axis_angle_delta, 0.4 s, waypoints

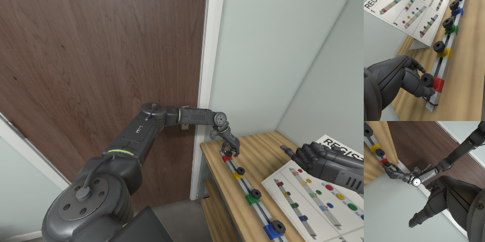R 481 -8 321, 87 47 -12, -49 84 -23, 60, tips 13 -11 103, 13 88 104, 5 37 63, -8 34 56, -18 33 50. L 579 189 58, -1 0 -100, -32 95 0, 29, tips 13 -10 104, 12 -67 106, 6 -37 62, -8 -34 55, -18 -33 50. Base. Camera 116 63 548, 58 59 -57, 71 -70 0

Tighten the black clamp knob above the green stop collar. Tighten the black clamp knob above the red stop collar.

right position: -4.6 -0.4 -12.9; rotation: 0.16 0.84 -0.51 79.6; gripper: 6.0; thumb: 0.0 0.0 0.0; index: 0.0 0.2 0.0; middle: 0.0 0.0 0.0; ring: 0.0 0.0 0.0; little: 0.0 0.0 0.1
left position: 0.0 0.0 0.0; thumb: 0.0 0.0 0.0; index: 0.0 0.0 0.0; middle: 0.0 0.0 0.0; ring: 0.0 0.0 0.0; little: 0.1 0.0 0.0
base: 0.0 0.0 0.0
